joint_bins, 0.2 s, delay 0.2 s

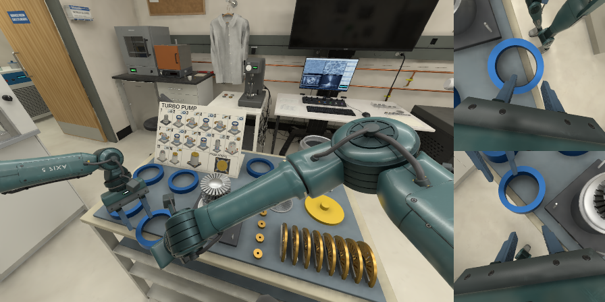R joints 98 -14 -115 101 -118 50 74, 318 198 85, 26 39 -88, 83 -56 0, 51. L joints 86 73 -106 98 -71 75 -106, 376 347 69, -22 -32 -92, -82 57 0, 50. Torso joints 462. Base. Head 11 34. Camera 115 17 548, 81 16 -57, 20 -98 0

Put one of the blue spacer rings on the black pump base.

116 124 129 112 126 128 117 118 121 115 130 101 137 132 113 116 130 128 128 128 128 128
